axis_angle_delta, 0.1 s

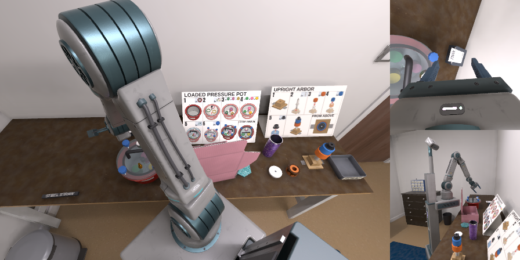R 558 -28 256, 67 -9 -74, 72 -17 67, 80. Base. Head -47 50. Camera -7 94 820, 43 -47 -77, -73 -68 1

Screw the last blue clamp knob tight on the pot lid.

position: 0.6 -0.2 0.5; rotation: 0.05 -0.67 0.74 4.7
base: 0.0 0.0 0.0
